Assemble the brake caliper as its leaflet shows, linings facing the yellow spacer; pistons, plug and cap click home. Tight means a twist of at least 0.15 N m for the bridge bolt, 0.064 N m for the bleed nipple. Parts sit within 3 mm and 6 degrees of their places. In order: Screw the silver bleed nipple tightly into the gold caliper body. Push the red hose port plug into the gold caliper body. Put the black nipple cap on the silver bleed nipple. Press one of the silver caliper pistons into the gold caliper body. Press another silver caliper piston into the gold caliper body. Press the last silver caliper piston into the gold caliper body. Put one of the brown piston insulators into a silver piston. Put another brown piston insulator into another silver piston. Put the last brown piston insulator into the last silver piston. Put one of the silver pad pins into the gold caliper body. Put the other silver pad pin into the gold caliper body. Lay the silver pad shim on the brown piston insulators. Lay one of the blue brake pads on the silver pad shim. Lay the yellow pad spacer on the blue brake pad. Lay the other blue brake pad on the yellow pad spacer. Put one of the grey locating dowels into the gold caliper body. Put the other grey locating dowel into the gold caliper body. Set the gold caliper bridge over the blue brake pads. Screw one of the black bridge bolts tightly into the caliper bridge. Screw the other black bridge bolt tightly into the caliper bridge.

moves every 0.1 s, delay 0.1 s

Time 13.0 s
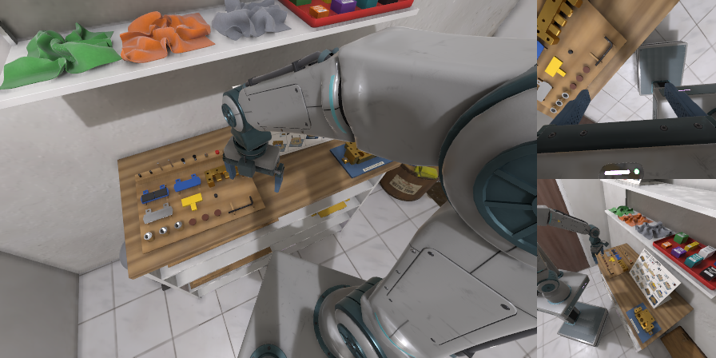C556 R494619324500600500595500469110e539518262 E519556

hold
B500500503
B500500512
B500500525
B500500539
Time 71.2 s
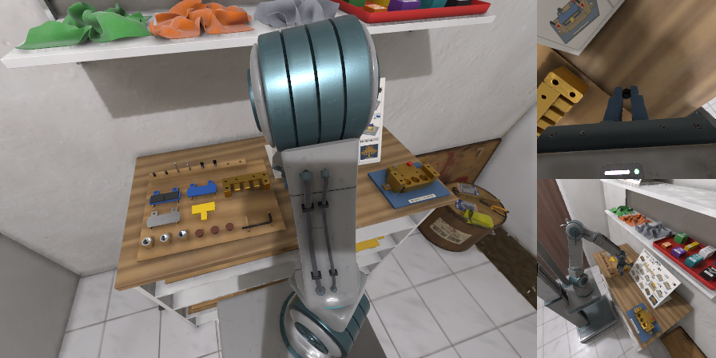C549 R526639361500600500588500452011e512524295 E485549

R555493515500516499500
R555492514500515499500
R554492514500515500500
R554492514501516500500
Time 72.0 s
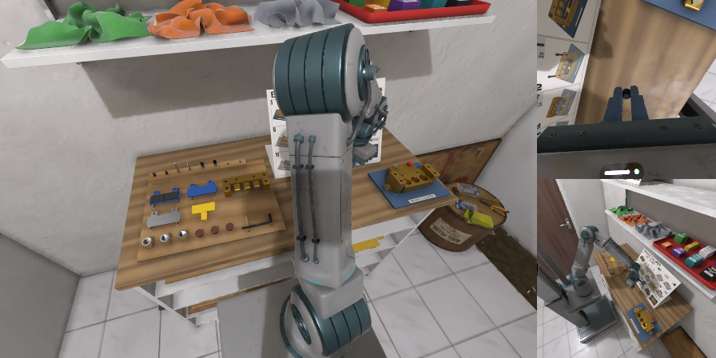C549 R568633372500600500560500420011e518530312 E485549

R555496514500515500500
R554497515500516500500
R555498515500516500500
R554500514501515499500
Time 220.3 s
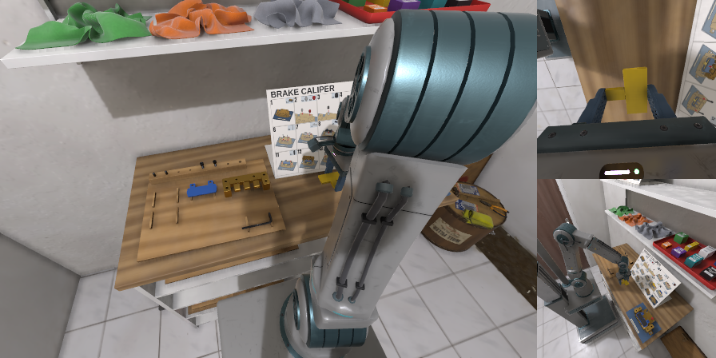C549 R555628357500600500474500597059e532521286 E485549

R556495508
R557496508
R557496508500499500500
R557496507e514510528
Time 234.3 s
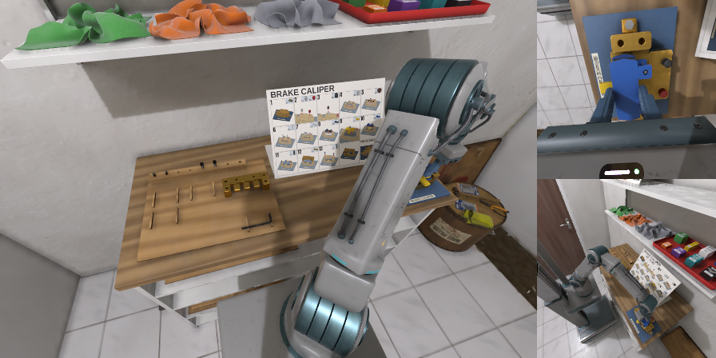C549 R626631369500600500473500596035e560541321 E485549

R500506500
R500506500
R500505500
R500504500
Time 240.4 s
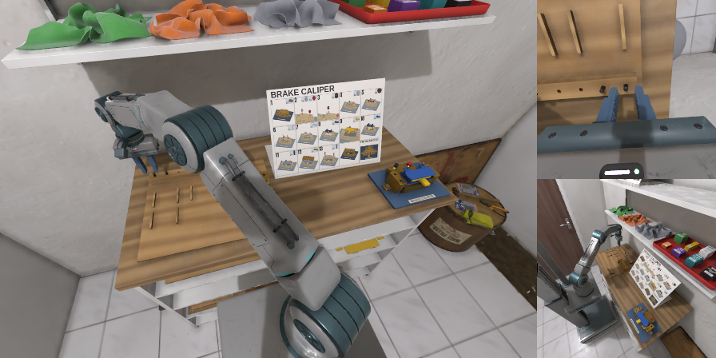C549 R404636376501600500403501476024e472561324 E485549

R501505501
R501510503
R501513503
R500513502
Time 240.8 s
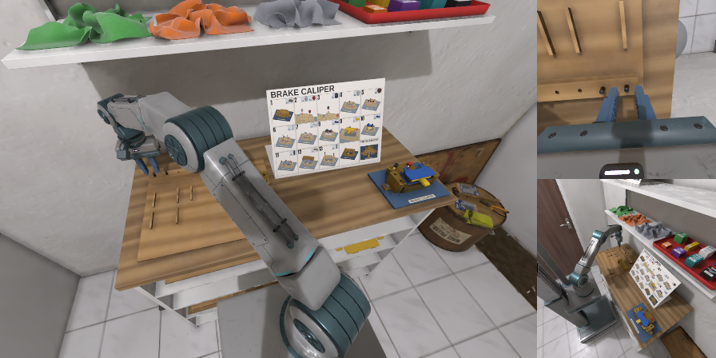C549 R404639377500600500403500476024e472562324 E485549

R500510501
R500507500
hold
hold
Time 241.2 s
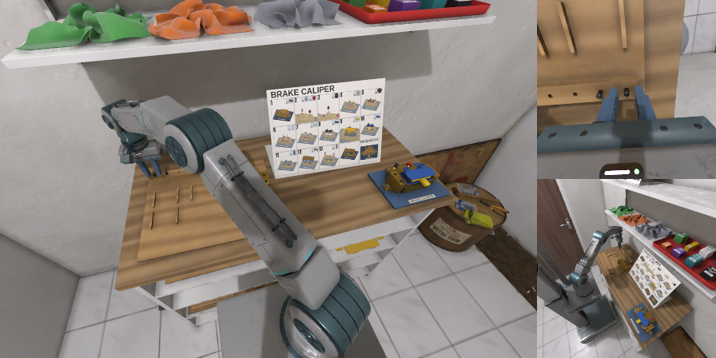C549 R404643377500600500403501476024e471564325 E485549

hold
R500500500500500501476
hold
hold
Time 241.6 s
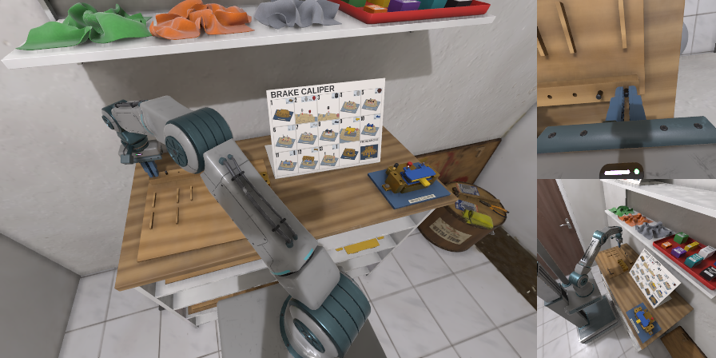C549 R404643377500600500403500476007e472563325 E485549

hold
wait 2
R501493501
R504486500
R519483499500502500500
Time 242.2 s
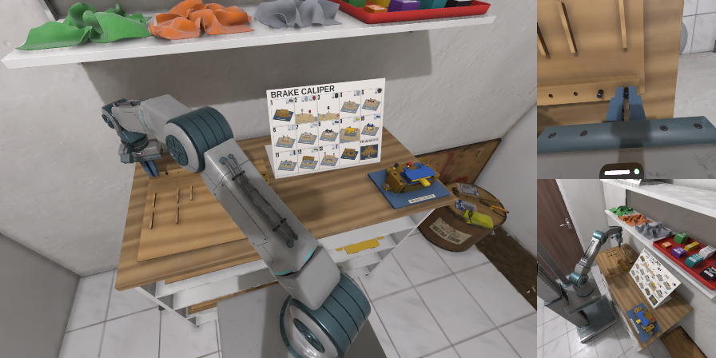C549 R404641377499600500403500476006e472563325 E485549

R537486498500504499500
R551489497500508499500
R556492496500512500500
R558494496500514500500
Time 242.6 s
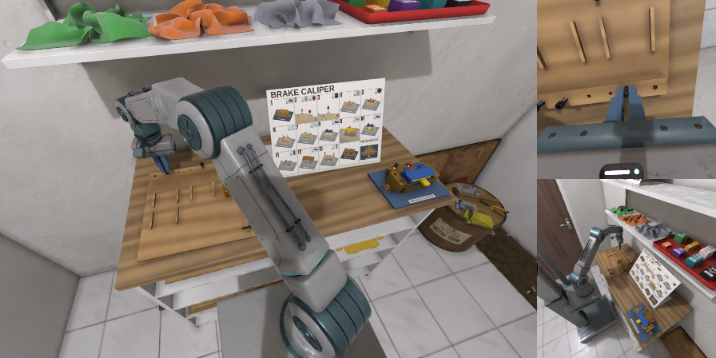C549 R420636376500600501401500484006e481552322 E485549

R559495497500514500500e531471483
R559496497500514499500
R559496497499513499500
R559497496499513500500
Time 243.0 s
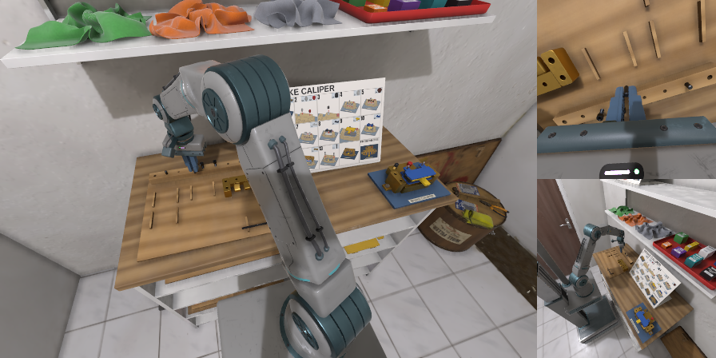C549 R447634375500600501400500506006e498536314 E485549

R559498497500514500500
R559498497500514499500
R559498497499514499500
R559498497499514500500
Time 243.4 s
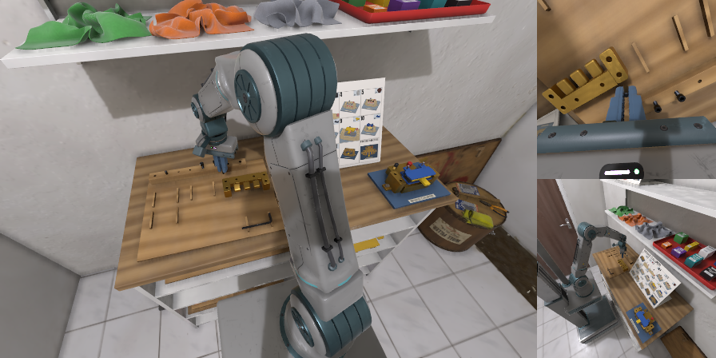C549 R468633374500600501403500523006e507531309 E485549

R559498497500514500500
R558498496500514499500
R559498496500514499500
R559498497500514500500
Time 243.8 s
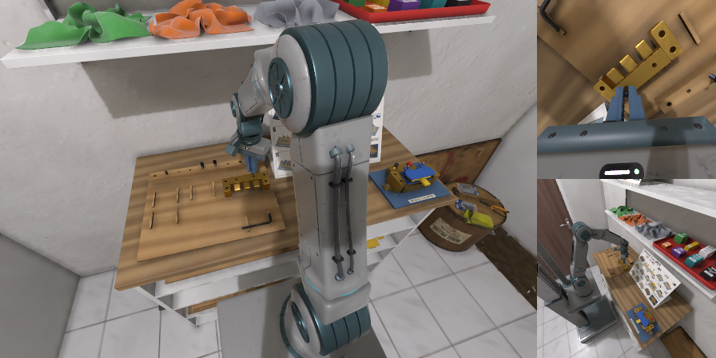C549 R493632372500600500410500543006e516526303 E485549

R559498497500514500500
R559499497500514499500
R558499497500513499500
R559499497500513500500
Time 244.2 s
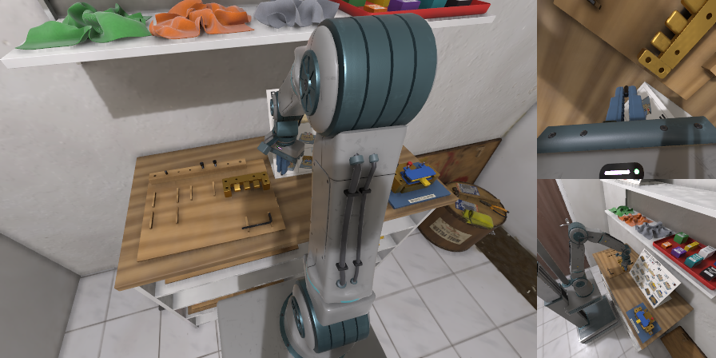C549 R517632370500600501420500560006e523524298 E485549

R559498497499514500500
R559499496499514500500
R559499496500514499500
R559499496500514499500e508501505
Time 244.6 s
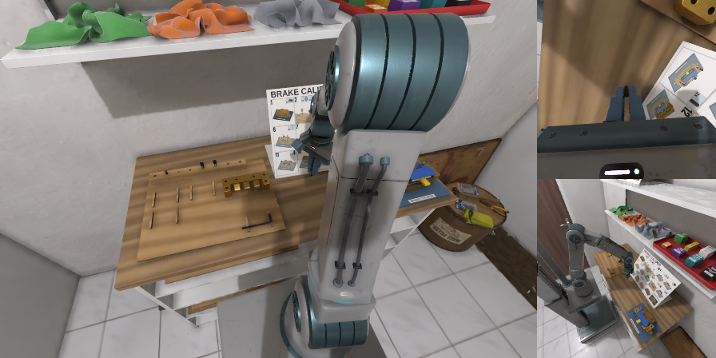C549 R541631369499600500433500574006e529523297 E485549

R559498497500514500500
R558499498500514500500
R559499497500514499500
R559499496500514499500
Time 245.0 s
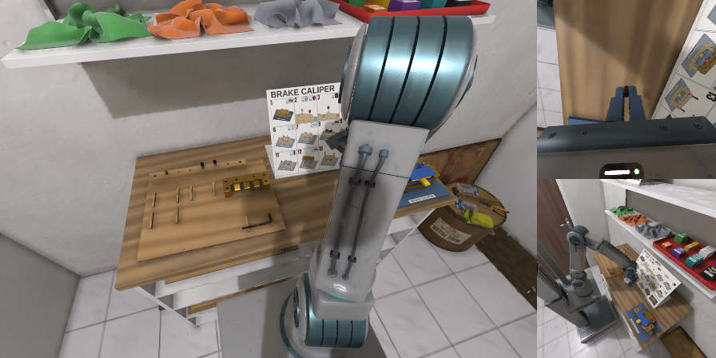C549 R566631367499600500450500586006e533524300 E485549

R559499497500514500500
R559500497500514500500
R559500497500513499500
R555500497500508499500
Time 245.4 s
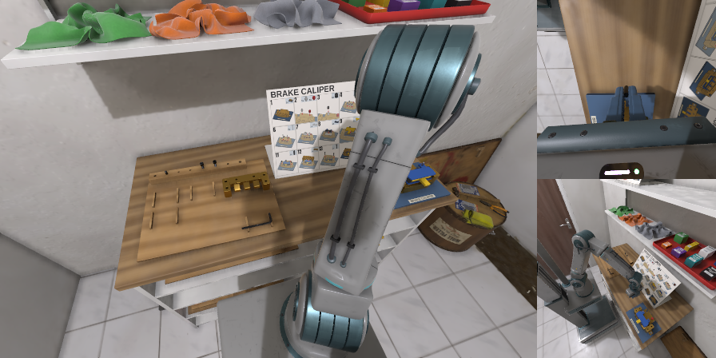C549 R590631366500600500468500595006e541527306 E485549

R550501497
R539502498500501500500
R527501498
R513500499
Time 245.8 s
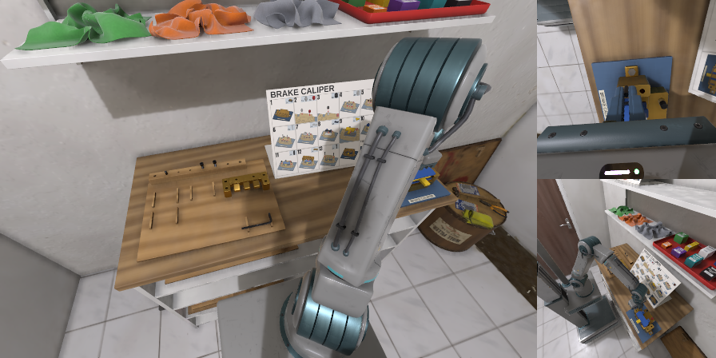C549 R609631365500600500473500596006e549532313 E485549

R504500500
hold
hold
hold
R499502500
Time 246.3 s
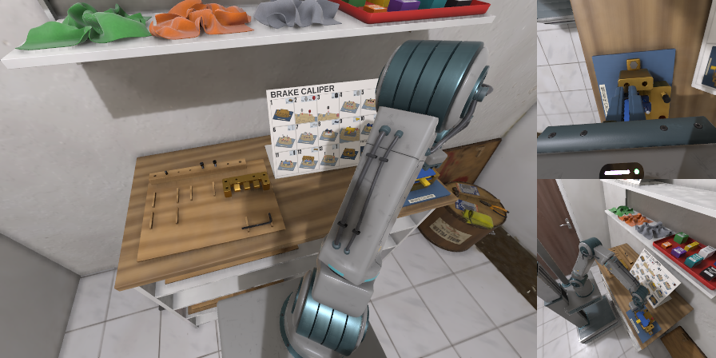C549 R611631365500600500473500596006e551533314 E485549

R499503500
R499505500
R500505500
R500506500
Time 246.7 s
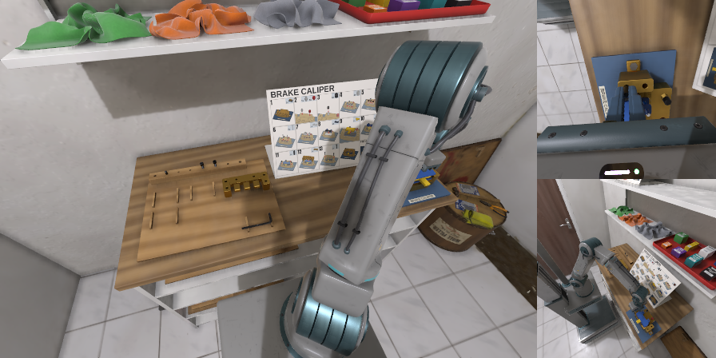C549 R611633365500600500473500596006e552533314 E485549

R500506500
R500506500e498502504
R500506500
R500506500
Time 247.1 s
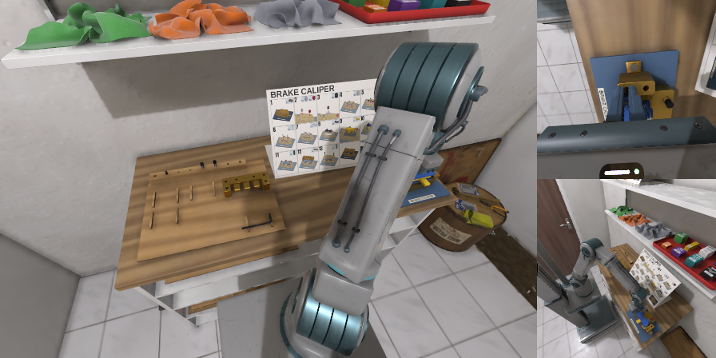C549 R611635365500600500473500596006e552534315 E485549

R500504500
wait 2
R500501500
R500500500500500500511
hold
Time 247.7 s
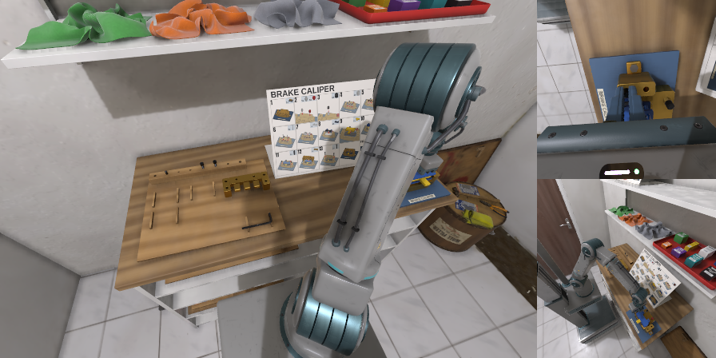C549 R611636365500600500473500596006e552534316 E485549

hold
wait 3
R500494500
R497488500
R482489501500498500500
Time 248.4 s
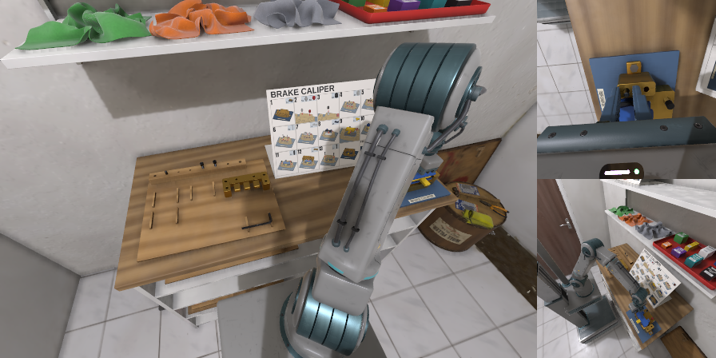C549 R611635365500600500473500596017e552534315 E485549

R465494502500496500500
R452498503500492500500
R446498504500488500507
R444499504500486500500
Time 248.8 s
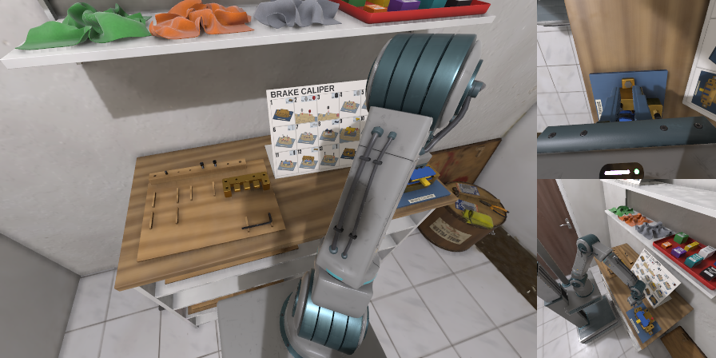C549 R599632365500600500467500595017e545530310 E485549

R443499504500486500500
R444500504500486500500
R444500504500486500500
R444500504500486500500
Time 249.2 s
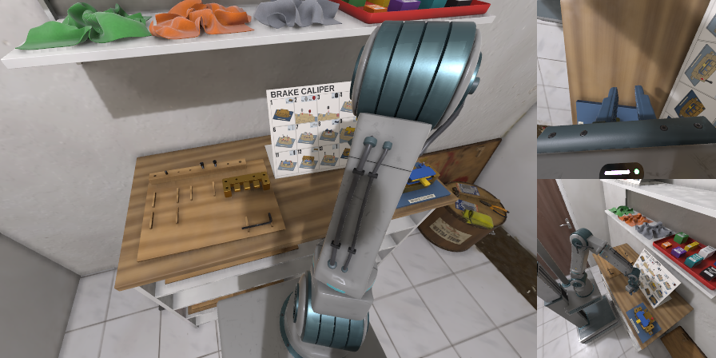C549 R575632367501600500449500586024e537526303 E485549

R443499504500486501500
R443499504500486501500
R444500504500486500500
R444500504500486500500
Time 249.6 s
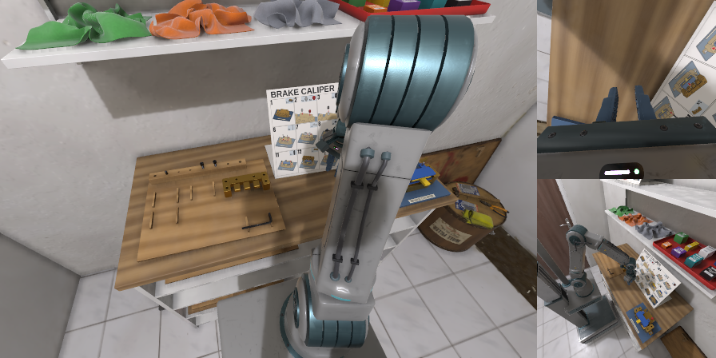C549 R549632369500600500431500572024e531524298 E485549

R443499504500486500500
R444499504500486501500
R444499504500486501500
R444500504500487500500e484502505
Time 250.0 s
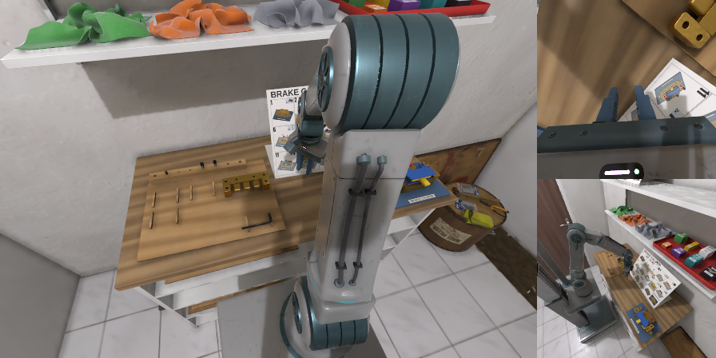C549 R529631371501600501419500559024e527523298 E485549

R443500504500486500500e483503506
R443499503500486500500e484504508
R444499504500486501500e485505509
R444500504500486501500
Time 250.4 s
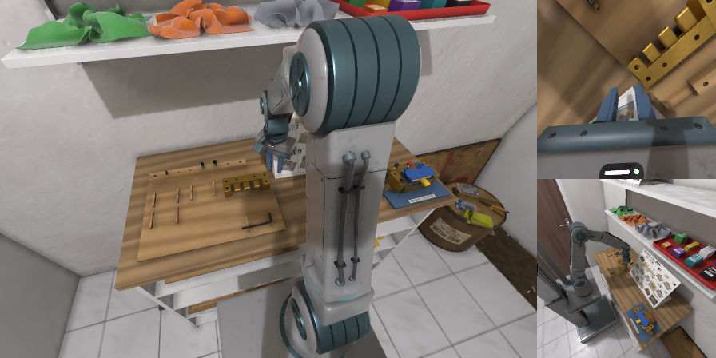C549 R502631373501600501408501540024e519525301 E485549

R443500504500486500500
R444500504500486500500
R444500504500486501500
R444500504500486501500
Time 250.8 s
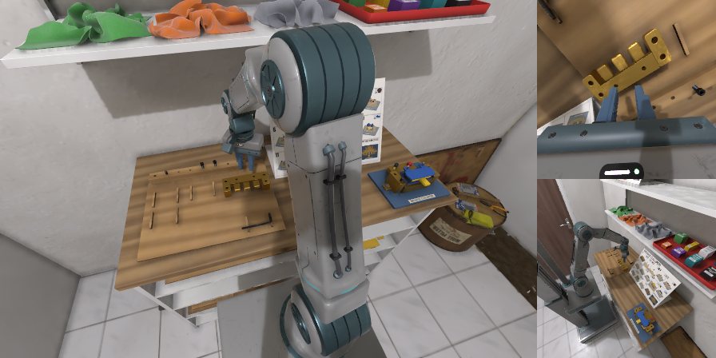C549 R479631375501600501402500520024e511529307 E485549

R444500503500486500500
R444501504500486500500
R444502504500486500500
R444502504500486501500e471519514
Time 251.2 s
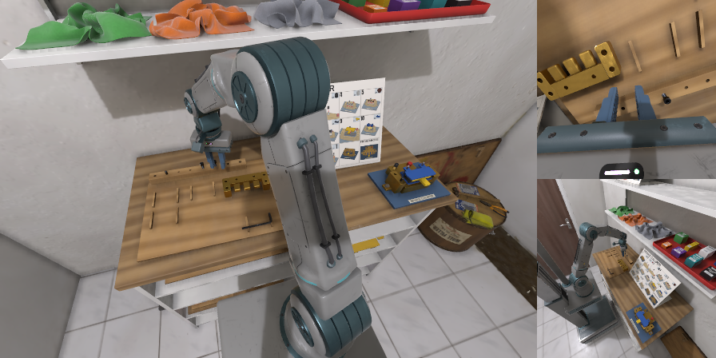C549 R456631376501600500400501500024e501535314 E485549

R444502504500486501500
R444503504501487500500
R445504504501488500500
R448506503500492501500
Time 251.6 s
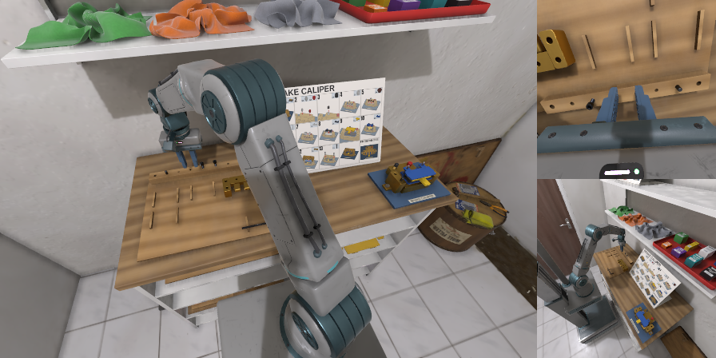C549 R435632378501600500401501483024e492542318 E485549

R454507503
R466507503
R477507502
R489505501
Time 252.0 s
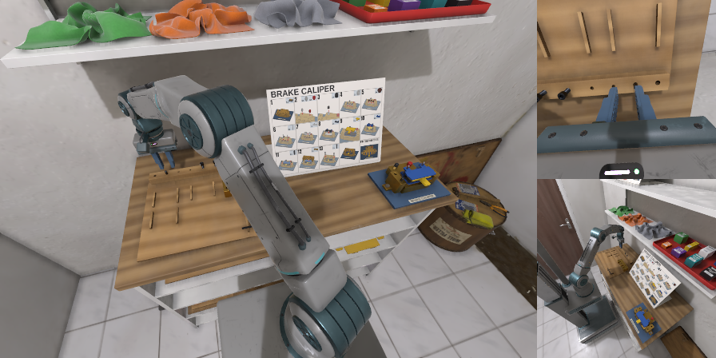C549 R417635379500600500403500476024e481553323 E485549

R496502501
hold
hold
R501505500
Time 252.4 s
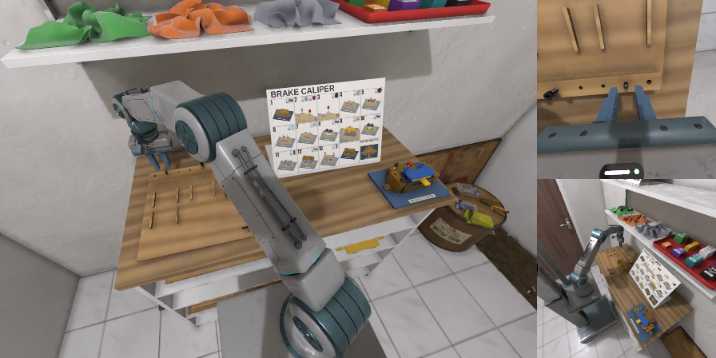C549 R413636380500600500403500476024e478556324 E485549

R501510500
R501514500
R500513500
R500510501
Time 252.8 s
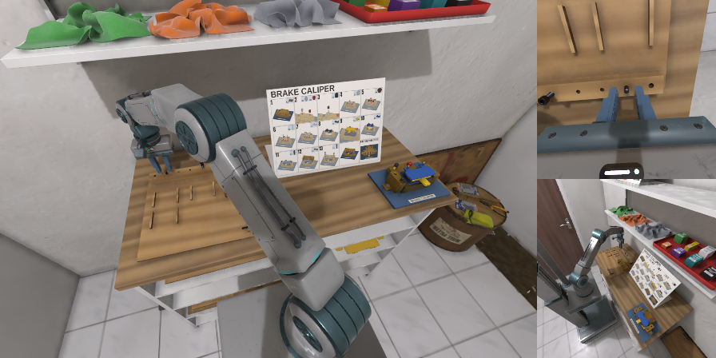C549 R414640380500600500403500476024e478556325 E485549

R500506501
R501503500
hold
hold
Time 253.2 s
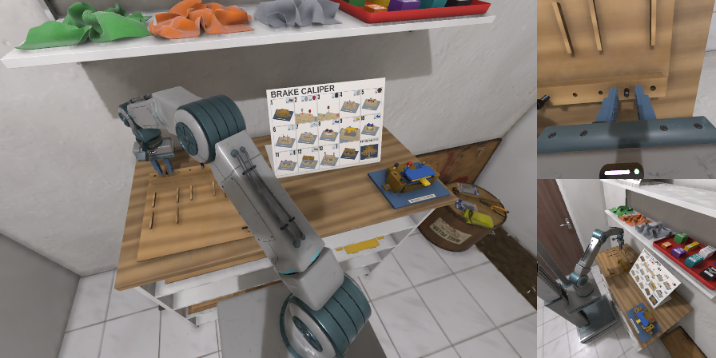C549 R414643380500600501403500476024e478557325 E485549

R500500500500500499476
hold
R500500500500500500500
hold
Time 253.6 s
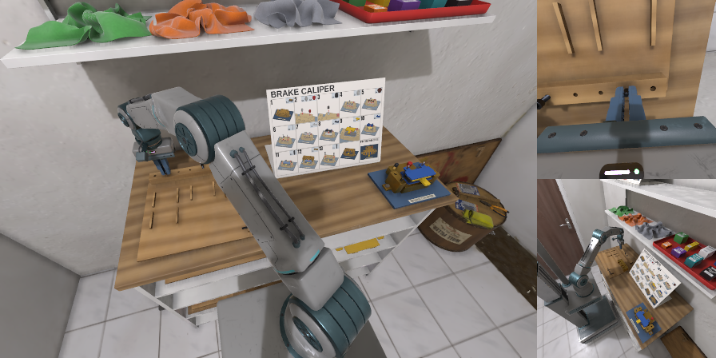C549 R414642380501600501403501476006e477557325 E485549

hold
hold
R500493500
R502485499
R514477498
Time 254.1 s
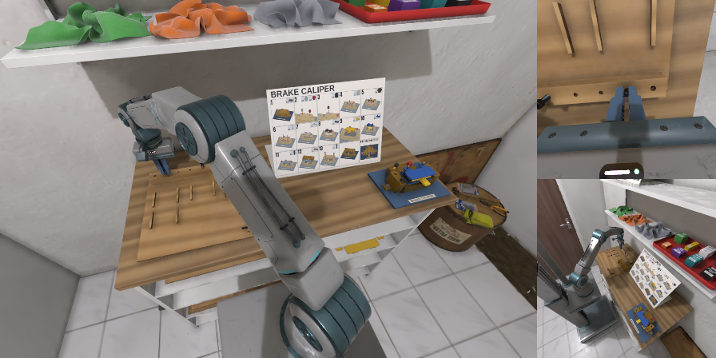C549 R414642380500600500403500476006e478557325 E485549

R528474497500501500500
R543477496500505500500
R551484495500509500500
R555490495500512500500e531469481
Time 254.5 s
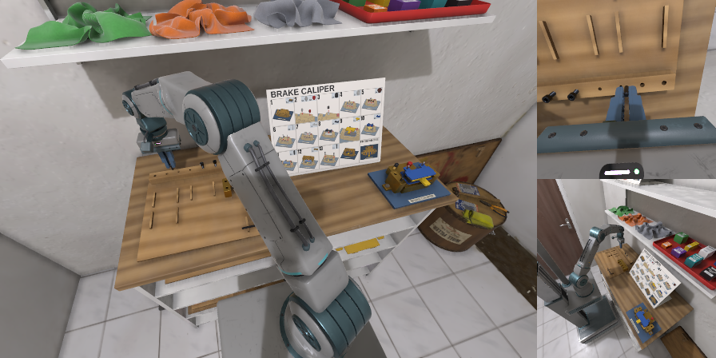C549 R427632378500600501402500480006e490544320 E485549

R556491496500512500500e529473481
R556493496499512499500e528476482
R557494496499512499500e528479483
R557495496500512499500
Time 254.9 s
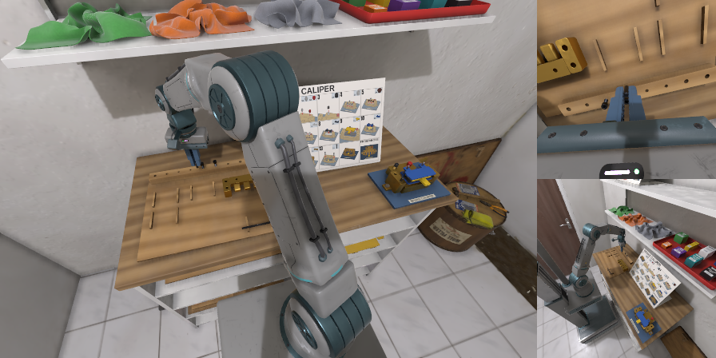C549 R447629377500600501400500495006e499536314 E485549

R557495496500512500500
R556495496500512500500
R556496496499512500500
R556496497500512499500
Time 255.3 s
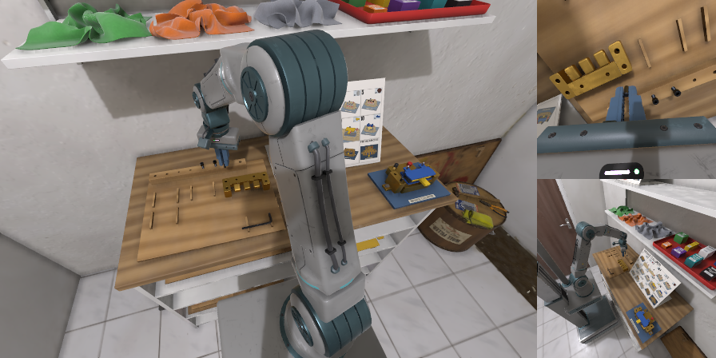C549 R470627375500600501401500513006e510529306 E485549

R557497497500512499500
R557497497500512500500
R557497497500512500500
R556497498500512500500
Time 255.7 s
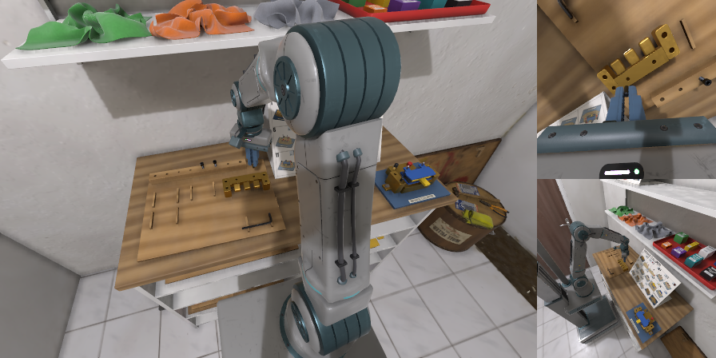C549 R494626373500600501405500530006e519525300 E485549

R556497498499512499500
R557497499499512499500
R557497499500512500500
R557497499500512500500
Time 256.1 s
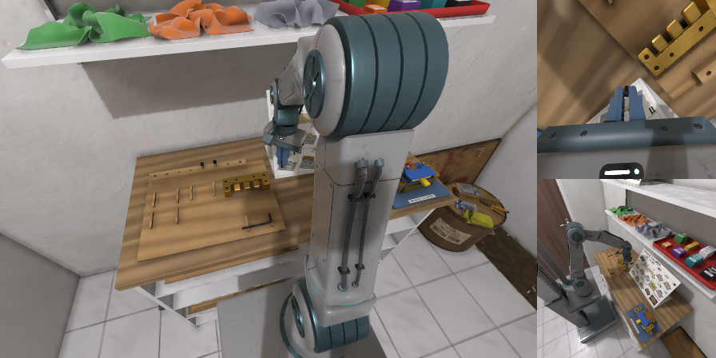C549 R517625372500600500411500546006e525523296 E485549

R557497499500512500500
R556498499500512499500
R556498499500512499500
R557498499500512499500
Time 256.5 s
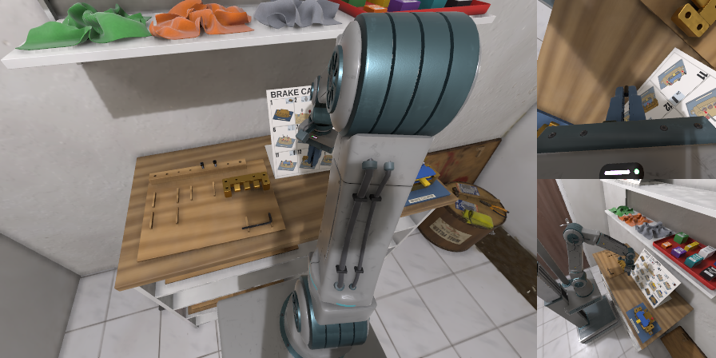C549 R543623371500600500422500562006e531523295 E485549

R557499500500512500500
R557499500500512500500
R556498501500512500500e510506516
R557498501500512499500
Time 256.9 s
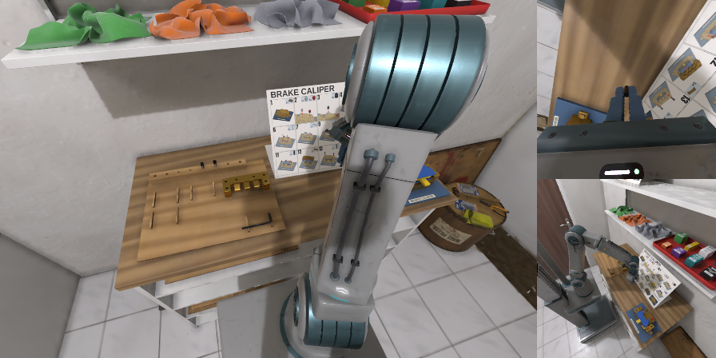C549 R564623371500600500432500574006e535524299 E485549

R556499501500512499500
R557500501500513500500
R557500501500512500500
R557500501500512500500
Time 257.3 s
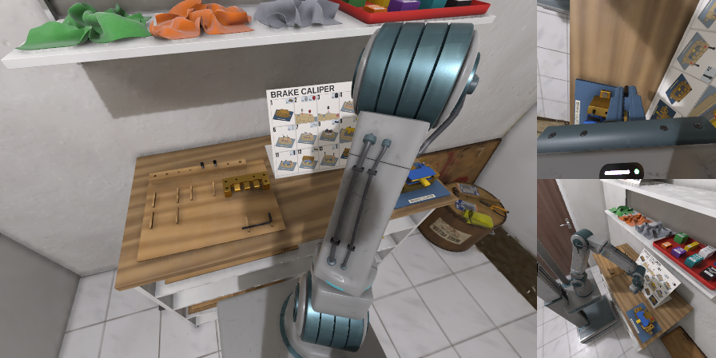C549 R587622372500600500446500584006e540527307 E485549

R556501502500512500500
R557502502500512499500
R557503502500512499500
R557504502501510500500
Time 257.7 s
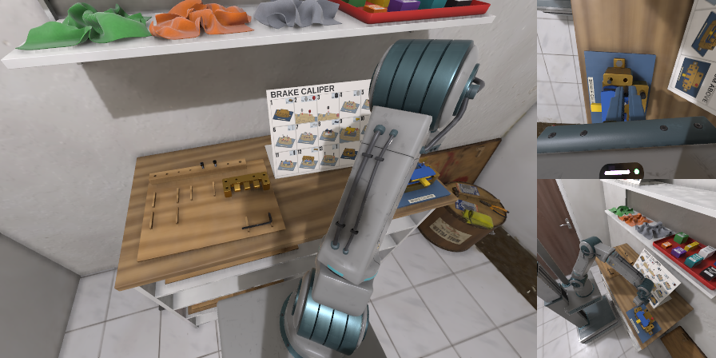C549 R614623372500600499464501593006e554536318 E485549

R555506503501508500500e532526520
R551509503e531528519
R543512503500502499500
R531515502
